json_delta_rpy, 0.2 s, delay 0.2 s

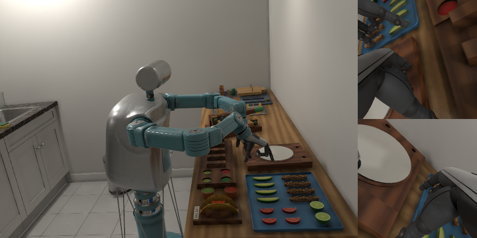R 599 -139 68, 0 0 -100, 100 -1 0, 71, tips 15 -12 123, 15 105 124, 6 43 75. L 534 7 41, -10 22 -97, -42 88 24, 74, tips 15 13 123, 12 -109 122, 6 -44 75. Base. Camera 481 -1487 734, -16 94 -31, 99 13 -11

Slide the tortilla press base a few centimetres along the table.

{"left": {"position": {"x": -10.8, "y": 0.8, "z": -0.4}, "rotation": {"roll": 0.1, "pitch": 0.5, "yaw": 0.1}, "grip": 0.64, "index": {"index_x": 0.1, "index_y": 2.9, "index_z": 1.0}}}
